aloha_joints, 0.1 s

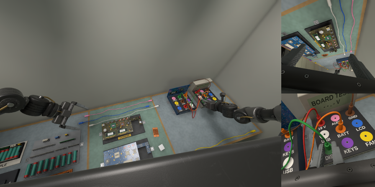R joints 55 70 -122 80 26 -11 96, 499 -599 65, 77 -1 -64, -1 -100 1, 18. L joints 73 66 -94 114 -50 11 20, 420 290 204, 0 -57 -82, 90 -35 24, 110. Torso joints 878. Base. Head -9 53. Camera 123 -11 766, 60 -9 -80, -15 -99 0
[1.277, 1.156, -1.636, 1.986, -0.875, 0.193, 0.351, 1.00, 0.951, 1.224, -2.128, 1.391, 0.455, -0.200, 1.679, 0.17, 0.878, 0.000, 0.000, 0.000, -0.148, 0.921]

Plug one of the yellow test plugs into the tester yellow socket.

[1.277, 1.156, -1.636, 1.986, -0.875, 0.193, 0.351, 1.00, 0.951, 1.225, -2.128, 1.393, 0.451, -0.199, 1.680, 0.24, 0.878, 0.000, 0.000, 0.000, -0.148, 0.921]
